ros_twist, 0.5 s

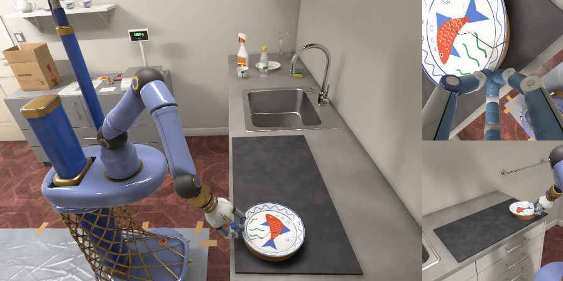R 532 -300 58, 54 5 -84, -83 -13 -54, 0, tips 0 -8 146, 6 4 146, -7 4 145. Base. Camera 523 -814 767, -8 82 -57, 100 5 -7

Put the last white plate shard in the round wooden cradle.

twist: {linear: {x: -0.001, y: 0.000, z: 0.000}, angular: {x: 0.00, y: 0.00, z: 0.00}}
gripper: {position: 0.005}
thumb: {thumb_x: 0.000, thumb_y: -0.018, thumb_z: 0.006}
index: {index_x: 0.019, index_y: 0.012, index_z: 0.007}
middle: {middle_x: -0.016, middle_y: 0.011, middle_z: 0.006}
cmd_vel: {linear: {x: 0.000, y: 0.000}, angular: {z: 0.000}}
